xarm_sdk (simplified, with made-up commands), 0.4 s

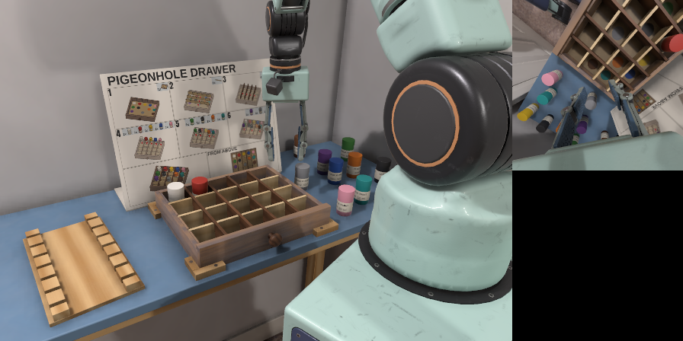R 436 -303 133, -4 -4 -100, 80 59 -6, 52. Camera -44 377 489, 57 -69 -44, -76 -65 2
arm.set_servo_cartesian([435.9, -303.1, 132.8, -176.7, 0.3, 126.5])
arm.set_gripper_position(322)

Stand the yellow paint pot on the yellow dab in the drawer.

arm.set_servo_cartesian([361.5, -394.3, 133.4, -176.8, -8.2, 137.0])
